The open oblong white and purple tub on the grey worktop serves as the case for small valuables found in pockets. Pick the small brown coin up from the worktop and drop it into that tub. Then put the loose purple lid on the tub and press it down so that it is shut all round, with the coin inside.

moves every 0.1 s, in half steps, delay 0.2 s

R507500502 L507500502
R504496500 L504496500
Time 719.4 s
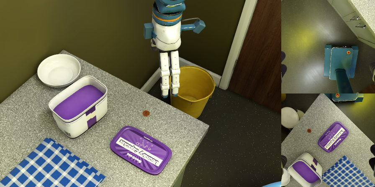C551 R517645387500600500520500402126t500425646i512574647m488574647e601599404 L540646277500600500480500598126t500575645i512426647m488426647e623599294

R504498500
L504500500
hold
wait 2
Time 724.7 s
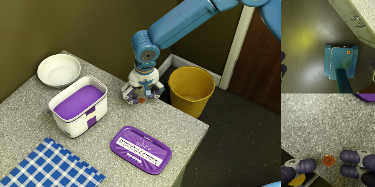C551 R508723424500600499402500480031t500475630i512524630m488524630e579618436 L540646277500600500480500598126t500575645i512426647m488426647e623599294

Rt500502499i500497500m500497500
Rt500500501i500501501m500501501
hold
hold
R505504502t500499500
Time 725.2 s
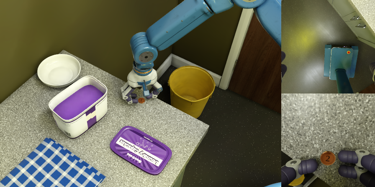C551 R507726426500600500402500480027t500477629i512521630m488521630e578621438 L540646277500600500480500598126t500575645i512426647m488426647e623599294

R506510504
R506512504
R506508504
hold
hold
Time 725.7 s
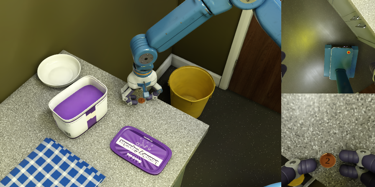C551 R507728426500600500402500480030t500476630i512523631m488523631e577622438 L540646277500600500480500598126t500575645i512426647m488426647e623599294

Rt500506500i500495500m500495500
hold
Ri500495500m500495500
Rt500503500i500495500m500495500
Ri500495500m500495500
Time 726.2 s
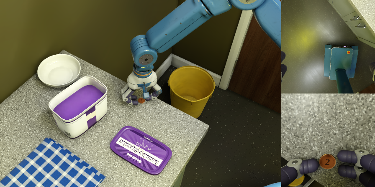C551 R507729426500600500402500480023t500480629i512520631m488520630e577622438 L540646277500600500480500598126t500575645i512426647m488426647e623599294

R506500504t500502500i500495500m500495500
Rt500500501i500498500m500498500
Rt500500499i500499499m500499499
Rt500502498i500498498m500498498
hold
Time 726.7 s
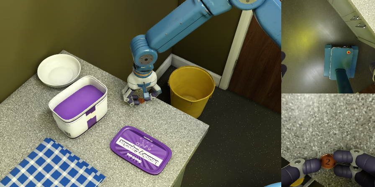C551 R507728426500600500402500480016t500482630i512515631m488515631e577622438 L540646277500600500480500598126t500575645i512426647m488426647e623599294

Rt500503499i500497499m500497499
hold
hold
R506490504
R506482504
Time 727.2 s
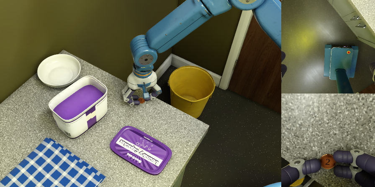C551 R507729426500600500402500480016t500482629i512515630m488515630e577622438 L540646277500600500480500598126t500575645i512426647m488426647e623599294

R506470504
R506462504499504498500
R506450504495510498500
R504442505489518500500
R501430504483526500500
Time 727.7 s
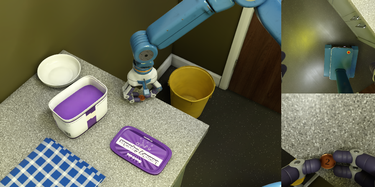C551 R507724426500600499402500481016t500481630i512515630m488514630e579620438 L540646277500600500480500598126t500575645i512426647m488426647e623599294

R494420502480532499500
R481420496479534502500
R468428489479534502500
R455444483480532503500
R443456479481532505500
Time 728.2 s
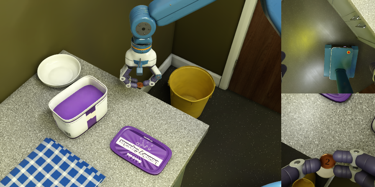C551 R504706425498599485400498504016t500481630i512515630m488514630e585616443 L540646277500600500480500598126t500575645i512426647m488426647e623599294

R438468479481532507500
R438472477481534507500
R435472476480534510500
R437472475481534512500
R434472474482534513500
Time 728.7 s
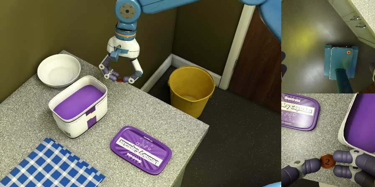C551 R488694419487594469406498534016t500481630i512515630m488514630e579619437 L540646277500600500480500598126t500575645i512426647m488426647e623599294

R436474473482534513500
R436474473482534515500
R439474476484532515500
R454480481490524512500
R476486488493516509500
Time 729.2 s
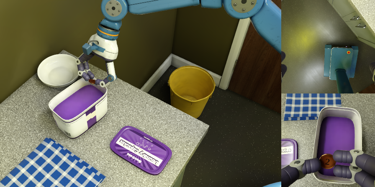C551 R468687411467586461420496560016t500481630i512515630m488514630e573624431 L540646277500600500480500598126t500575645i512426647m488426647e623599294

R492492497
R505496502499504503500
hold
R508498503
hold
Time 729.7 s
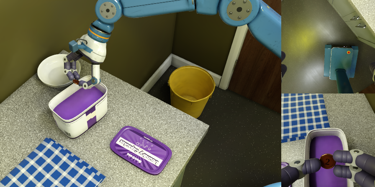C551 R460684407457581461429495570016t500481630i512515630m488514630e570626428 L540646277500600500480500598126t500575645i512426647m488426647e623599294

hold
hold
hold
R509522501
R506546500
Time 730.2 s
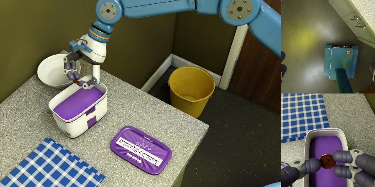C551 R460684408456581461429495570016t500481630i512515630m488514630e570625428 L540646277500600500480500598126t500575645i512426647m488426647e623599294

R504550500
R505542502m500499500
R507524502t500501500i500499500
R510508503t500499500i500501500m500501500
R510500503t500496500i500503500m500503500
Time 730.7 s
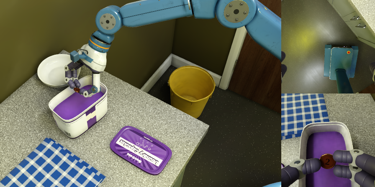C551 R459694407456581461429495570016t500481630i512515630m488514630e569628428 L540646277500600500480500598126t500575645i512426647m488426647e623599294

Rt500494500i500506500m500506500
Rt500496500i500506500m500507500
Rm500505500
hold
hold
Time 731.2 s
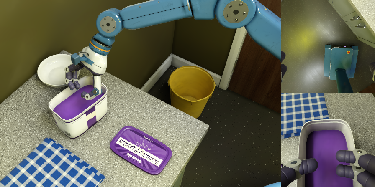C551 R459695407456581461429495570025t500477630i512519631m488519631e569628428 L540646277500600500480500598126t500575645i512426647m488426647e623599294

R507498502i500501500
hold
Rt500501500
hold
hold
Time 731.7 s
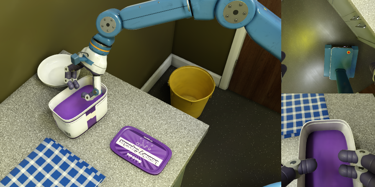C551 R459695407456581461429495570028t500476630i512522631m488522631e569628428 L540646277500600500480500598126t500575645i512426647m488426647e623599294

R516476498500498500500t500492501i500508500m500508500
R527456492500492500500t500494500i500506500m500506500
R544452481501472502500t500489504i500516510m500516510
R558466473500450500500t500484513i500520515m500521515
R567486468500438500500t500472514i500531513m500531513
R570502465500436500500t500465510i500532507m500532507
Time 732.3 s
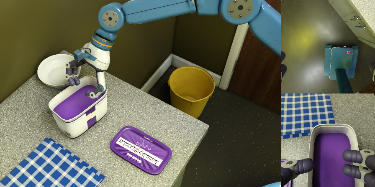C551 R464688404460581458423495563043t500470631i512530633m488530633e572624429 L540646277500600500480500598126t500575645i512426647m488426647e623599294

R570510465497436499500t500470504
R572512464499436498500
R571514462500436500500t500492499i500507499m500506499
R571516462500436500500
R571518462499434498500t500499500i500503500m500503500
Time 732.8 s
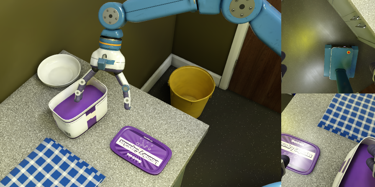C551 R481688394490581443401495511125t500427646i512570647m488570647e571624428 L540646277500600500480500598126t500575645i512426647m488426647e623599294

R567518463499436498500
R567526462499436498500
R563534463499436498500
R555550470499436498500
R542560480499440498500
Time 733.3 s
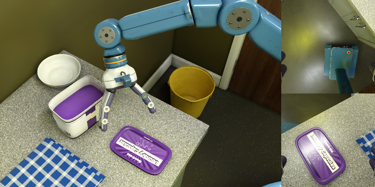C551 R498694384524581447412495453126t500425645i512575647m488574647e568626419 L540646277500600500480500598126t500575645i512426647m488426647e623599294

R529554487499456498500
R521540494499476498500
R517520500499492498500
hold
hold
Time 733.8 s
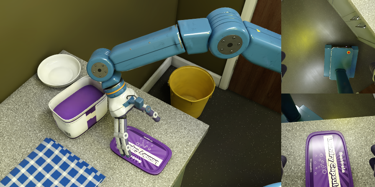C551 R506707379545581462441495419126t500425646i512574647m488574647e562635409 L539646277500600500480500598126t500575645i512426647m488426647e623599294

hold
hold
hold
hold
R511502502
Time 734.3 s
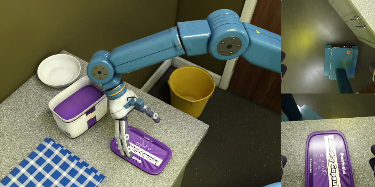C551 R507707379546581463442495419126t500425646i512574647m488574647e562636409 L540646277500600500480500598126t500575645i512426647m488426647e623599294

hold
hold
hold
R515528501t500502501i500498501m500498501
R515552501t500506502i500495501m500495501
R513562499t500502500i500499500m500499500
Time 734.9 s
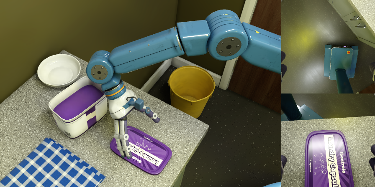C551 R506707379546581463442495419126t500425646i512574647m488574647e562636409 L540646277500600500480500598126t500575645i512426647m488426647e623599294

R511558500500500500500t500504501i500497501m500498501
R511546500t500499499i500500499m500500499
R511530500t500501500i500499500m500499500
R509518501t500504501i500497501m500496501
R510510503t500501500i500500499m500501500
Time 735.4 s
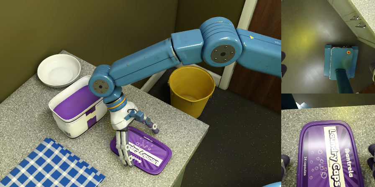C551 R507721378546580463442496419124t500429647i512570648m488571648e559642408 L540646277500600500480500598126t500575645i512426647m488426647e623599294

R510506503t500498499i500501499m500501499
R511502502500500500500t500502499i500498499m500497499
R509502501t500509499i500490499m500491499
Rt500510499i500489499m500489499
Rt500511500i500489500m500488500
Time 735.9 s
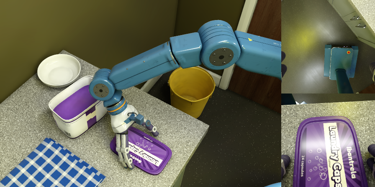C551 R507724378546580463442496418122t500430646i512569647m488570647e559643408 L540646277500600500480500598126t500575645i512426647m488426647e623599294

Rt500509500i500495500m500488500
Rt500496500i500495500m500499501
Rt500498501i500499500m500496501
Rt500503502i500497501m500493502
Rt500508502i500496501
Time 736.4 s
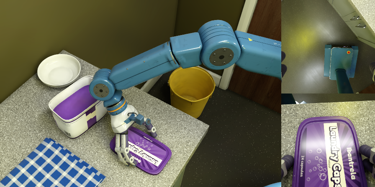C551 R507724378546581463442495418106t500435645i512555647m488562646e559643408 L540646277500600500480500598126t500575645i512426647m488426647e623599294

hold
Rt500509501i500495500m500491501
hold
Rt500509501m500490501
R511500502i500498500m500489501
R511492502
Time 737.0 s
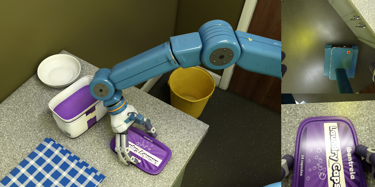C551 R507724378546581463442495418101t500437646i512549647m488562646e559643408 L540646277500600500480500598126t500575645i512426647m488426647e623599294

R510480503500502500500
R507462502500508500500
R509448501500518500500
R510428503500536500500
R507414506500552500500
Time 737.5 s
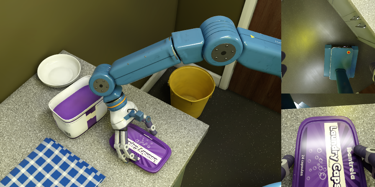C551 R506718378544581461439495421100t500438646i512548647m488562646e560641409 L540646277500600500480500598126t500575645i512426647m488426647e623599294

R498404511500560500500
R487406518500560500500
R468424527500558500500
R448442537500560500500
R436462544500558500500
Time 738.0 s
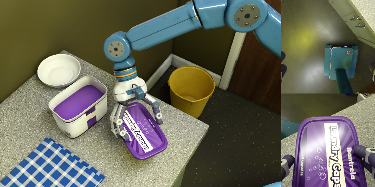C551 R504696380521581445410495458100t500438646i512548647m488562646e571622419 L540645277500600500480500598126t500575645i512426647m488426647e623599294

R431472548500558500500
R431480548500560500500
R431482548500560500500
R429484549500560500500
R428486547501560502500
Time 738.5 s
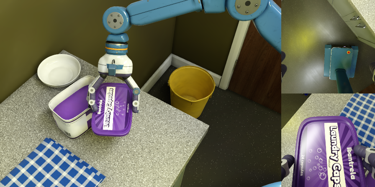C551 R484688391491581442401496510100t500438646i512548647m488562646e574621427 L540646277500600500480500598126t500575645i512426647m488426647e623599294

R428492547503560501500
R434500545503558501500
R449514535501548502500
R470524522501534502500
R486524514501520502500
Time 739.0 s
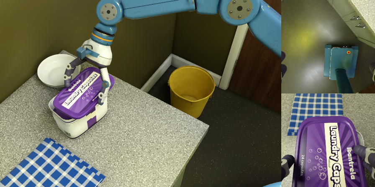C551 R463686404463581454419496559100t500438646i512548647m488562646e571625428 L540646277500600500480500598126t500575645i512426647m488426647e623599294

R497516508500510500500
R502508506
R505502502501502502500m500488502
hold
R510498503
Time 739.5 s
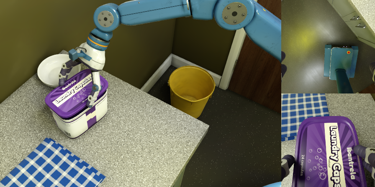C551 R459691406457581459427496569100t500438646i512548647m488562646e568629428 L540646277500600500480500598126t500575645i512426647m488426647e623599294

hold
R510500503
R510506503501502497500
R510514503
R510518503
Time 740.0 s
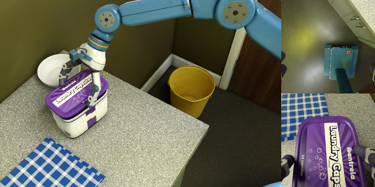C551 R459691406457581460428496569100t500438646i512548647m488562646e569628428 L540646277500600500480500598126t500575645i512426647m488426647e623599294

R508516503500500500500
R508510503
R508506503
R508504503
R508504503
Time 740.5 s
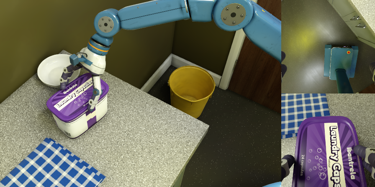C551 R459695406458581460427496569100t500438646i512548647m488562646e568629428 L540646277500600500480500598126t500575645i512426647m488426647e623599294

hold
R508502503t500505501m500491502
Rt500502500m500497501
Rt500499500i500501500m500501500
Rt500497500i500504500m500503500
Rt500495500i500506500m500505500
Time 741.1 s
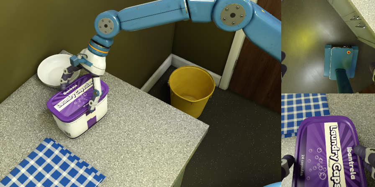C551 R459696406458581460427496569101t500437646i512548647m488563646e567630428 L540646277500600500480500598126t500575645i512426647m488426647e623599294

Rt500492500i500520499m500509500
Rt500496500i500523499m500503501
R507498502t500499500i500516498m500499501
Rt500502500i500504499
Ri500498500
R510496503
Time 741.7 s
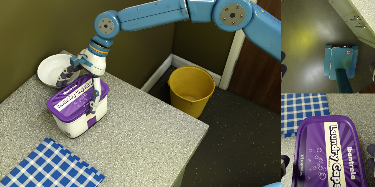C551 R459696406458581460427496569122t500430646i512570647m488570646e567630428 L540646277500600500480500598126t500575645i512426647m488426647e623599294

R510488503501504502500
R508480505503506503500t500506500i500494500m500494500
R508478503504506505500t500511500i500488500m500488500
R508482503501506504500t500510500i500488500m500488500
R508490503501504502500t500508500i500488500m500489500
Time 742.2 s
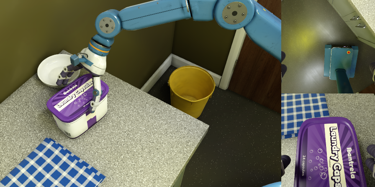C551 R459694406456581461429495570117t500433646i512567647m488567647e569628428 L540646277500600500480500598126t500575645i512426647m488426647e623599294

R506498504t500505500i500495500m500495500
Rt500505500i500495500m500495500
Rt500506500i500495500m500495500
Rt500507500i500495500m500495500
Rt500501500i500495500m500495500
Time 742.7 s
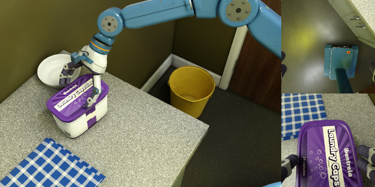C551 R459693406454581463431493572090t500446646i512553647m488552647e570626428 L540646277500600500480500598126t500575645i512426647m488426647e623599294

R508500503t500501500
Rt500501500
Rt500503500
Ri500497500m500497500
Ri500499500m500499500
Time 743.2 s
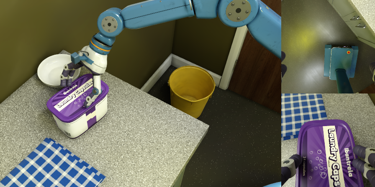C551 R459693406454581463430493572079t500450646i512546647m488546647e570626428 L540646277500600500480500598126t500575645i512426647m488426647e623599294

Rt500502500i500497500m500498500
Rt500501500i500501500m500501500
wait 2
R508500503
R508506503
R507510502
R507514502
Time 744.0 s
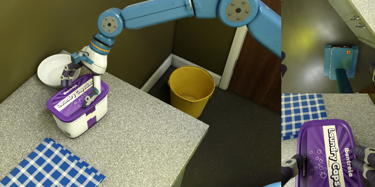C551 R459693406454581463430493572075t500453646i512546647m488545647e570626428 L540646277500600500480500598126t500575645i512426647m488426647e623599294

R505520502
R506524504t500499500
R506530504
R504536505
R504542505t500498500
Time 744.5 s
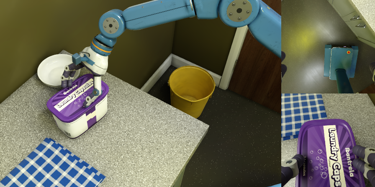C551 R459694406453580463431493572075t500454645i512546647m488547646e569627428 L541645276500600500480500598126t500575645i512426647m488426647e623599294

R504546505
R504546505
Rt500497501m500498501
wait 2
R500496504t500496501m500497502
R501480504t500491501i500505500m500502502
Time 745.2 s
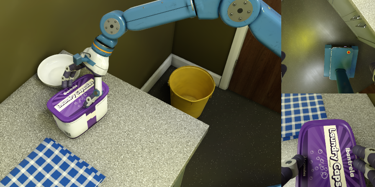C551 R459694406452579462431492572075t500454645i512546647m488547646e569627428 L541645276500600500480500598126t500575645i512426647m488426647e623599294

R508448503t500480500i500517500m500515501
R526420501t500486500m500517500
R548402501m500512499
R559410503
R564430505i500502500
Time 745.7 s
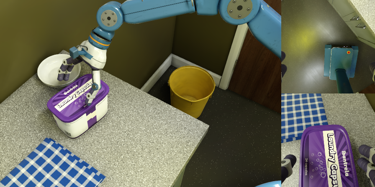C551 R460685406454581463430493572103t500438646i512558647m488558648e572623428 L539646277501600500480500598126t500575645i512426647m488426647e623599294

R564452505
R555470503
R541482501
R522492502
hold
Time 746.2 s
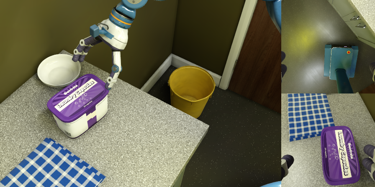C551 R474669406453581463431493572109t500436646i512563647m488563647e587610433 L540646277500600500480500598126t500575645i512426647m488426647e623599294

hold
hold
R508498503
hold
hold
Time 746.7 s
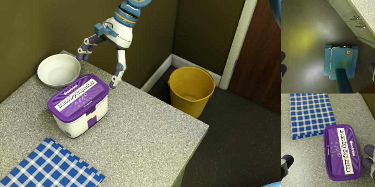C551 R476668406454581463431493572109t500436646i512563647m488563647e589609434 L540646277500600500480500598126t500575645i512426647m488426647e623599294

hold
hold
hold
hold
hold
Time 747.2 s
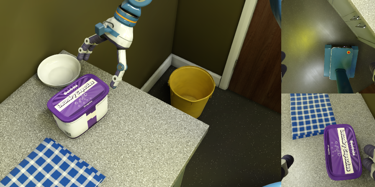C551 R477668406454581463431493572109t500436646i512563647m488563647e589609434 L540646277500600500480500598126t500575645i512426647m488426647e623599294

hold
hold
hold
hold
hold
